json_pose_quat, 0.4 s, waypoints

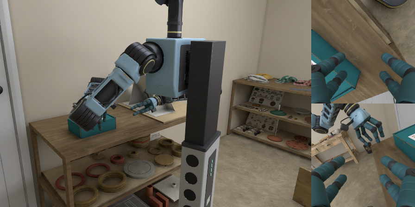R 309 -99 148, 23 96 -17, 87 -28 -42, 60, tips 19 -38 131, 19 38 131, -19 38 131, -19 -39 131. L 412 103 112, 18 -14 -97, -44 88 -21, 60, tips 18 38 131, 19 -38 131, -19 -38 131, -19 38 131. Base. Camera -417 946 565, 48 -83 -28, -86 -51 2
{"right": {"position": [0.309, -0.099, 0.148], "rotation": [0.499, -0.688, -0.332, -0.409], "gripper": 0.060, "thumb": [0.019, -0.038, 0.131], "index": [0.019, 0.038, 0.131], "middle": [-0.019, 0.038, 0.131], "ring": [-0.019, -0.039, 0.131]}, "left": {"position": [0.412, 0.103, 0.112], "rotation": [0.073, -0.232, 0.966, -0.089], "gripper": 0.060, "thumb": [0.018, 0.038, 0.131], "index": [0.019, -0.038, 0.131], "middle": [-0.019, -0.038, 0.131], "ring": [-0.019, 0.038, 0.131]}, "base": [0.000, 0.000, 0.000]}

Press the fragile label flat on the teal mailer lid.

{"right": {"position": [0.307, -0.098, 0.148], "rotation": [0.505, -0.685, -0.333, -0.408]}, "left": {"position": [0.310, 0.167, 0.093], "rotation": [0.006, -0.020, 1.000, -0.006], "gripper": 0.061}}
